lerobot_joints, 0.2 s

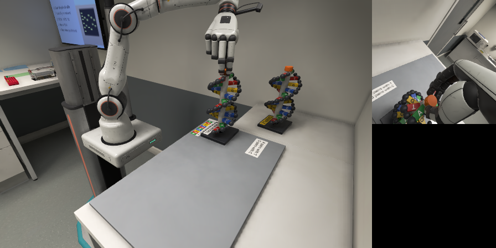R joints -43 11 72 -91 141 50, 501 232 1203, 0 0 -100, 34 -94 0, 22, tips 22 44 176, 34 88 178, 9 87 178, -15 60 80, -31 59 72. Torso joints 446. Base. Camera 819 -453 1373, -52 70 -48, 80 59 -1
{"j1.pos": -43.0, "j2.pos": 11.4, "j3.pos": 71.6, "j4.pos": -90.5, "j5.pos": 140.7, "j6.pos": 50.4, "grip.pos": 16, "thumb_x.pos": 21.7, "thumb_y.pos": 44.0, "thumb_z.pos": 176.3, "index_x.pos": 34.0, "index_y.pos": 87.6, "index_z.pos": 177.8, "middle_x.pos": 9.2, "middle_y.pos": 87.4, "middle_z.pos": 177.8, "ring_x.pos": -14.6, "ring_y.pos": 60.3, "ring_z.pos": 79.6, "little_x.pos": -31.2, "little_y.pos": 59.2, "little_z.pos": 72.2, "t1.pos": 446.5, "forward.pos": 0.0, "left.pos": 0.0, "turn_left.pos": 0.0}

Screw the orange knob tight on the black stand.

{"j1.pos": -42.8, "j2.pos": 11.4, "j3.pos": 71.6, "j4.pos": -90.1, "j5.pos": 140.7, "j6.pos": 50.2, "grip.pos": 6, "thumb_x.pos": 21.7, "thumb_y.pos": 55.0, "thumb_z.pos": 173.3, "index_x.pos": 33.0, "index_y.pos": 82.6, "index_z.pos": 176.3, "middle_x.pos": 8.7, "middle_y.pos": 82.9, "middle_z.pos": 176.3, "ring_x.pos": -14.4, "ring_y.pos": 60.0, "ring_z.pos": 79.6, "little_x.pos": -30.6, "little_y.pos": 59.1, "little_z.pos": 72.1, "t1.pos": 446.4, "forward.pos": -0.1, "left.pos": 0.0, "turn_left.pos": 0.0}
